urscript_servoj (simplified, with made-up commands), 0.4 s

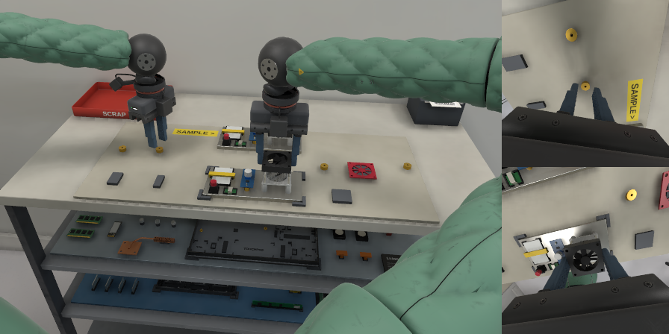R joints 114 44 -112 114 -77 79 -123, 700 -165 86, 0 0 -100, 15 -99 0, 59. L joints 110 38 -113 104 102 -76 136, 769 141 46, 0 0 -100, 97 -26 0, 28. Torso joints 483. Camera -11 -280 569, 79 19 -58, 24 -97 1
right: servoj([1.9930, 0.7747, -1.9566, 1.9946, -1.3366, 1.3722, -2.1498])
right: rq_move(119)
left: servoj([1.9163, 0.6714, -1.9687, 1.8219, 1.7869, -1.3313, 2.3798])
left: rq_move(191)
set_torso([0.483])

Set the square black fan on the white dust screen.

right: servoj([1.9964, 0.7738, -1.9718, 1.9942, -1.3376, 1.3600, -2.1621])
right: rq_move(147)
left: servoj([1.9174, 0.6715, -1.9682, 1.8218, 1.7879, -1.3324, 2.3795])
set_torso([0.482])
